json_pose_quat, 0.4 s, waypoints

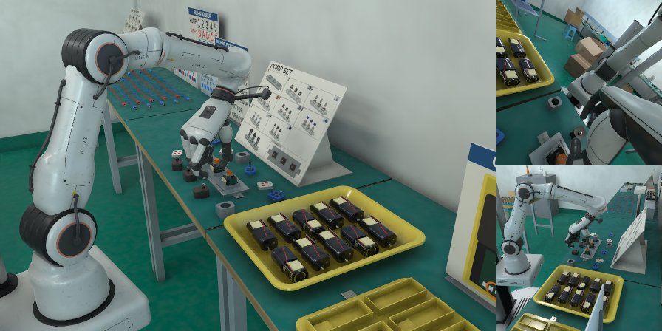R 479 38 68, 1 1 -100, -98 -21 -1, 29, tips 23 31 156, 23 102 158, 9 62 105, -14 57 94, -31 56 84. Base. Camera -145 -846 585, 59 69 -42, 76 -65 -2
{"arm": {"position": [0.479, 0.038, 0.068], "rotation": [0.006, -0.779, 0.627, -0.002], "gripper": 0.029, "thumb": [0.023, 0.031, 0.156], "index": [0.023, 0.102, 0.158], "middle": [0.009, 0.062, 0.105], "ring": [-0.014, 0.057, 0.094], "little": [-0.031, 0.056, 0.084]}, "base": [0.000, 0.000, 0.000]}

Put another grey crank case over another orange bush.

{"arm": {"position": [0.443, -0.041, 0.048], "rotation": [0.000, -0.610, 0.792, 0.002], "ring": [-0.014, 0.057, 0.093], "little": [-0.030, 0.056, 0.085]}}
